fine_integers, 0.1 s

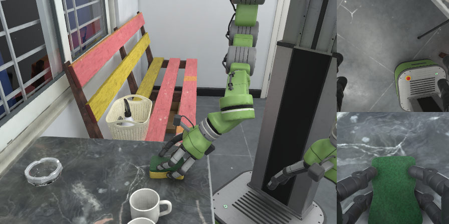R 563 -65 771, 48 -49 -73, -70 -71 1, 40, tips 18 -28 146, 18 28 146, -18 29 147, -18 -27 146. L 502 288 853, 10 -12 -99, -13 -99 11, 126, tips 18 74 147, 18 -74 147, -18 -74 147, -18 74 147. Camera 944 390 1257, -57 -67 -47, -76 65 0
56256,-6549,77138,24802,-10164,9807,3981,1843,-2775,14647,1842,2805,14645,-1842,2881,14687,-1842,-2696,14593,50154,28809,85305,30162,-1941,1568,12610,1842,7401,14657,1842,-7408,14653,-1842,-7408,14653,-1842,7408,14653

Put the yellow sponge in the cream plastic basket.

57917,-4783,77161,24855,-10170,9830,4029,1843,-2844,14644,1842,2837,14652,-1842,1971,14496,-1842,-1946,14418,50147,28810,85299,30152,-1941,1563,12610,1842,7401,14657,1842,-7408,14653,-1842,-7408,14653,-1842,7408,14653
